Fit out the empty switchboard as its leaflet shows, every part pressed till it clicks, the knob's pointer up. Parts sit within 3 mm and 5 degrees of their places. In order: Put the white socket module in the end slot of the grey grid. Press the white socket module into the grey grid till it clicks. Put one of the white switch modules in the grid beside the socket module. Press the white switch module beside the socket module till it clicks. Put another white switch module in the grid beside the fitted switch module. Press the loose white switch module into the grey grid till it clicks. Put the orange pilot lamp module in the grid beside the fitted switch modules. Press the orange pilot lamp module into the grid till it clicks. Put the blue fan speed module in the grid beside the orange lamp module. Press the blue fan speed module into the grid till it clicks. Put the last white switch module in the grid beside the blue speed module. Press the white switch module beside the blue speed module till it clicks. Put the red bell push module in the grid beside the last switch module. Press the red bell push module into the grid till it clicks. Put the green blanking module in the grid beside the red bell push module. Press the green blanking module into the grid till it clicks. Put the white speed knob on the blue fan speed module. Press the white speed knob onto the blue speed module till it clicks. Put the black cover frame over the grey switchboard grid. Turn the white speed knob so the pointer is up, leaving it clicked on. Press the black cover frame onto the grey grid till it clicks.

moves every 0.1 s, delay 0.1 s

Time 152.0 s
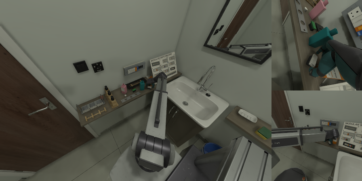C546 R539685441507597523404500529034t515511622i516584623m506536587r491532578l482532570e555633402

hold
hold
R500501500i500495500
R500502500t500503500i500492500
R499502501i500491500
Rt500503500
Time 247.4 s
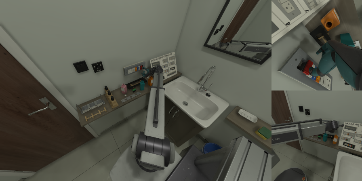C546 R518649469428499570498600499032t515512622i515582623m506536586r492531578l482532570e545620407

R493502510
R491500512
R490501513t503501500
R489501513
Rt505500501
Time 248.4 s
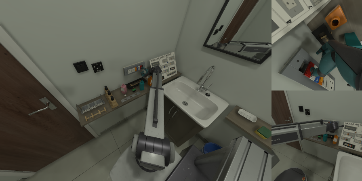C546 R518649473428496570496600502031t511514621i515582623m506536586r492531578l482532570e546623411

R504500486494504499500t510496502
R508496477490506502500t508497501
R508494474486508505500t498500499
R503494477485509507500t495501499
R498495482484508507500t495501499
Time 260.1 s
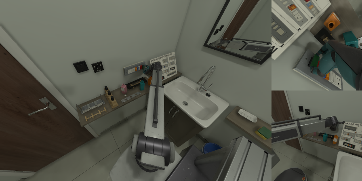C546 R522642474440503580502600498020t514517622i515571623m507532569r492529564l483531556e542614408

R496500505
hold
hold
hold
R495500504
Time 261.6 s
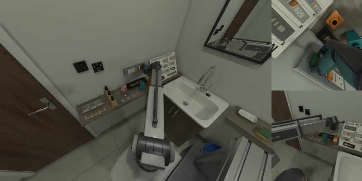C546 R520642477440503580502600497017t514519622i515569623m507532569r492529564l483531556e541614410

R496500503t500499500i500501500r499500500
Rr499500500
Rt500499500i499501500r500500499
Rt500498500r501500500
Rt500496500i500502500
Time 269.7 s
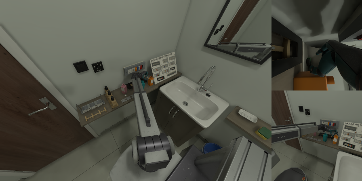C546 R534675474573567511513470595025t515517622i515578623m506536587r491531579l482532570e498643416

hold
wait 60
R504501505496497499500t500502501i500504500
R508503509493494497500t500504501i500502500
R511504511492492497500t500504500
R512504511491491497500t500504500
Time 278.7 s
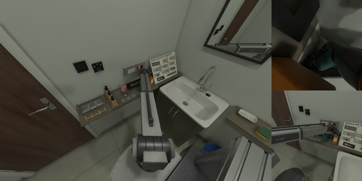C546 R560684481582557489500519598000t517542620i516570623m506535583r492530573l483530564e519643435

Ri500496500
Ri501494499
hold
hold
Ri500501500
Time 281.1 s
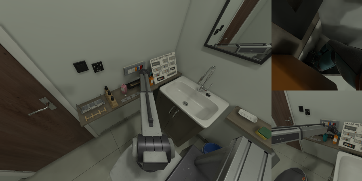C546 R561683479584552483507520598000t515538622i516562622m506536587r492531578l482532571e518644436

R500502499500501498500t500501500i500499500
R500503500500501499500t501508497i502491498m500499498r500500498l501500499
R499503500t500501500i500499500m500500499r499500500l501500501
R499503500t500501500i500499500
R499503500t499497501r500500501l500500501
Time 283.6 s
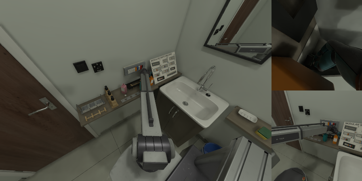C546 R559683481581558492498517598000t515538622i516559622m506536586r492531578l481532571e519642434

R507501504502497496500
R506501504502497497500
R505501504502497497500
R503500503
R502500501
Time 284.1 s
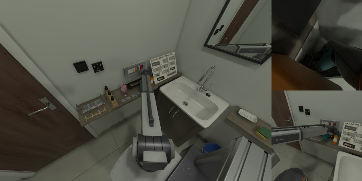C546 R563683483584554498494514599000t515538622i516558621m506536586r492531578l481532571e522645433

hold
hold
hold
R502501499
R504502498
R503502499
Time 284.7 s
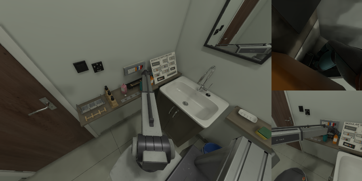C546 R564684483584554498493514599000t515538622i516558621m506536586r492531578l481532571e523645433

R501503500
R500503500
R500504500
R500504500
hold
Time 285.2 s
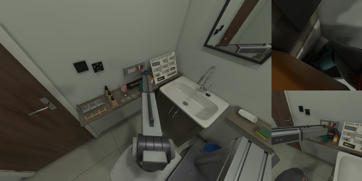C546 R564685483584555497493515599000t515538622i516558621m506536586r492531578l481532571e524646433

R498503499500500498500
R497503498499501498500
R496502497499502498500
R495502496499502499500
R494502497498501500500
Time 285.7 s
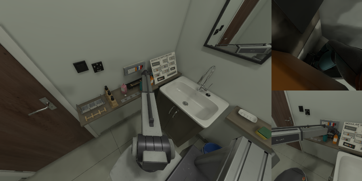C546 R563685482584554495496517598000t515538622i516559622m506536586r492531578l481532571e522646433

R495502497498501500500i500497499
R496502498
Ri501496499
Ri501496499
Ri501496499
hold
Ri501496499
hold
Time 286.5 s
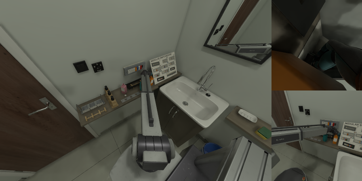C546 R562685481584554493497518598000t515538622i516559621m506536586r492531578l481532571e521645433

Ri501495499
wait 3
Ri501496498
R498500500
R498498500i501495498
R498496502498498499500i501496499
R498496505496496498500i500498500
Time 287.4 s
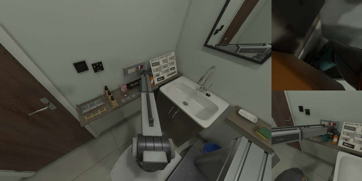C546 R562685481584554493497519598000t515538622i517554620m506536586r492531578l481532571e521645433

R498498508494494497500i499503502
R498501510493494497500i499505502
R498502509494494497500
R498503506495495497500
R499503503497497498500
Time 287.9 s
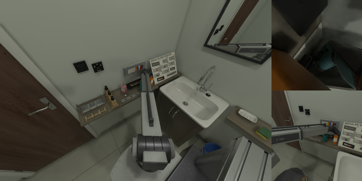C546 R561684485587549496489529595000t515538622i517557621m506536586r492531578l481532571e521644437

R499503502
R500502501
R500501500
hold
Ri500501500
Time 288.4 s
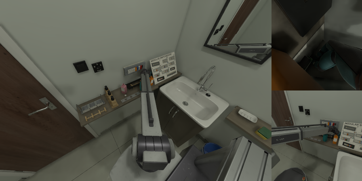C546 R561685485588547497487531594000t515538622i517557621m506536586r492531578l481532571e521645438

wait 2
R498499499501502501500
R496498498503504502500
R495497498506507503500
R495497498509509503500
R495497496510511504500
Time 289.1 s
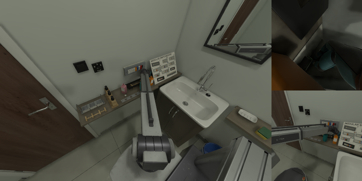C546 R560685485586550494491527596000t515538622i517558621m506536586r492531578l481532571e519645437

R496498494511512504500
R498499494511512504500
R500500495510511504500
R502500496510511504500
R502500496509510504500
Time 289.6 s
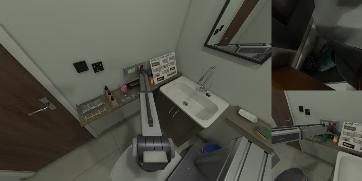C546 R559684482580558487510507599000t515538622i517558621m506536586r492531578l481532571e517645436

R502501496507508503500
R502501497505506502500
R502501498
R501501499
R500501500500500500500
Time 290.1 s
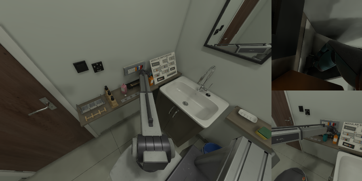C546 R560685480575564484523497597000t515538622i517558621m506536586r492531578l481532571e517646435

hold
Rt501500500
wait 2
R499502500
R500503500
R500504500i500499500
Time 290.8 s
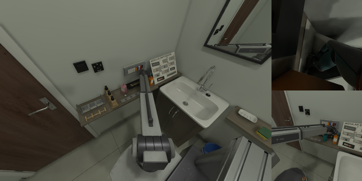C546 R560685480575564484523496597000t514538622i516558621m506536586r492531578l481532571e517646436

R500505500
hold
R500505500t502499501
R499505501501501501500t503499501
R499505502502502502500
R499505503504504503500
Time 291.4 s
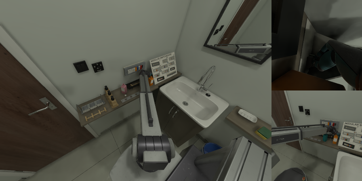C546 R560685480575564484524495597000t514539622i516558622m506536586r492531578l481532571e517647436

R498504504505504504500t504499500
R497504505505503504500i500499500
R496504506504501504500
R496504507503498503500t506501500
R495504507501496503500
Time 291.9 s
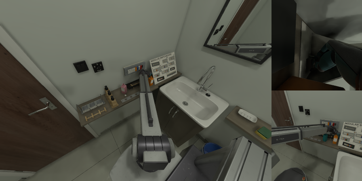C546 R559685482571569486530489595000t512536622i517556621m506536586r492531578l481532571e516647437

R495504507501494503500t509503500i500501500m500500501
R495502507501493503500i500501500
R495502506501493502500t513505499
R495503506501493502500t513506499
R496503505501494502500t514507498
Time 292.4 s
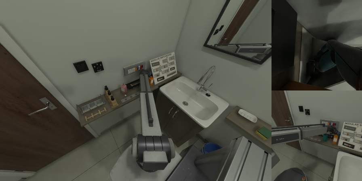C546 R557685485569572493521489597000t510535623i517557621m506536587r492531578l481532571e518645436

Rt515507498
R500505503500498501500t515506498
Rt503501500
R500499500t494498501
Rt491497501
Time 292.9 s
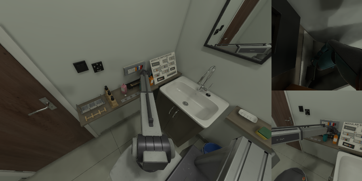C546 R556686486568573498515489598000t524541621i517557621m506536587r492531578l481532571e519646434

hold
hold
R498499501495496496500t499492500i499507501
R496499501490491492500t499489501i498511502
R495499501487489490500t499487500i498513501
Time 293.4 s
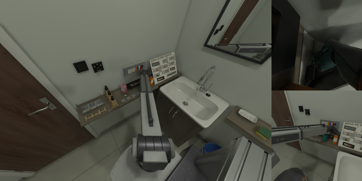C546 R556686486570572497512492599000t516537622i516559621m506536587r492531578l481532571e519645434

R496499500486488490500t500490500i500509501
R498499499488489491500i500505500
R501499498491492493500
R504499495494497496500
R507500493496501498500
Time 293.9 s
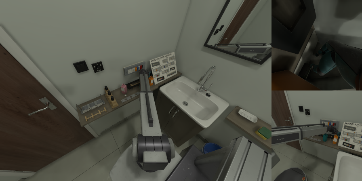C546 R555685485581559498493513599016t515523622i515572623m506536587r492531578l481532571e517645435

R508501493497503499500
R508502493497504499500
R506502494498504499500
R504502495498503499500
R503502496498502499500
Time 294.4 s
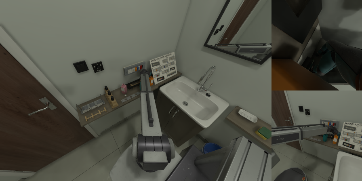C546 R559685481582556491498519598016t515523622i515572623m506536587r492531578l481532571e519645435

R502502497
R501502498
R500503499
R499503500
R499503501
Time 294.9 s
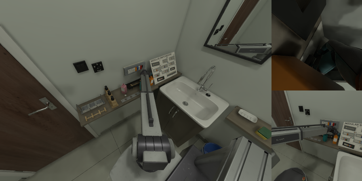C546 R561687480582555489500520598016t515523622i515572623m506536587r492531578l481532571e520646434

R499503501
R500503500
hold
Rt503501500
hold
Rt504501500
hold
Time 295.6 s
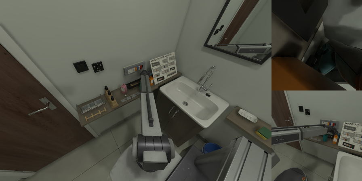C546 R561687480582555488500521598017t513522622i515572623m506536587r492531578l481532571e520647435

R499502501500500501500t505501501
R498502502500500502500
R498501503499500502500t506502501
R498501503499499503500t507503500
R498501504499499504500
R497501504499499504500
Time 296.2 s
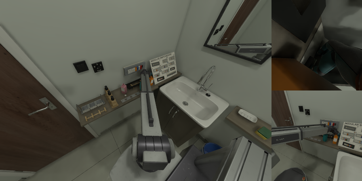C546 R560688481580558488498522597020t513519623i515572623m506536587r492531578l481532571e520645436

R496501505499499504500t508506499
R495501506499499505500t508508499
R495501506499499505500
R496501505499499505500t509510498
R496502504499499504500
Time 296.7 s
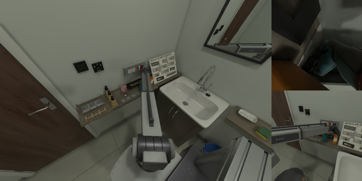C546 R558687483576564488495525597021t514518623i515572623m506536587r492531578l481532571e522643439

R497502504499499504500t508510498
R497502504t508510498
R497502504500500503500t508511498
hold
Rt508511498
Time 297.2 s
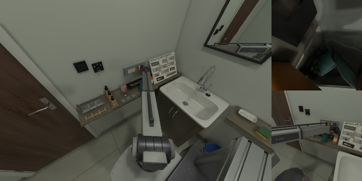C546 R558687484573567487493526596019t514520622i515572623m506536587r492531578l481532571e523641440

hold
Rt509512497
Rt509513497
R497502503502499501500
R496501504503499501500t509514497
R495501504505499502500
R494501505506499503500
R494501505506499503500
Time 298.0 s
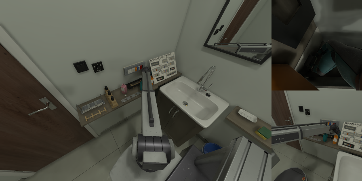C546 R557687485572569490491523597015t515524621i515572623m506536587r492531578l481532571e523640440

R494501505506499503500t508506499
R493502507505499504500
R493502507504499504500t508506499
R492502507503499504500t509506498
R493502507501499505500t509506499
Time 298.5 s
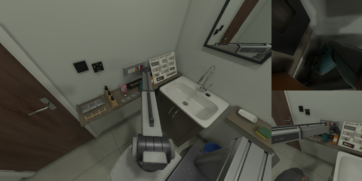C546 R554686488568573497488515598014t515525622i515572623m506536587r492531578l481532571e523640438

R493502507501497505500t509505499
R493501507502496505500t509504499
R492501506504494505500t509505499
R492501505505492504500
R492501503506491504500
